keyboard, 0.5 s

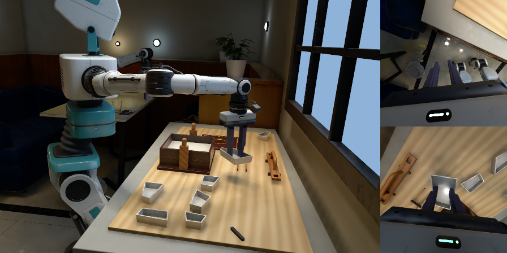R 185 406 1059, 1 100 0, -91 1 -42, 37. L -245 335 1756, 0 100 0, 40 0 -92, 28. Base. Camera 519, 1 27 96, 100 -4 0

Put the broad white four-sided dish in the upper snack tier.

R> a106 r54 w58 e15 z8
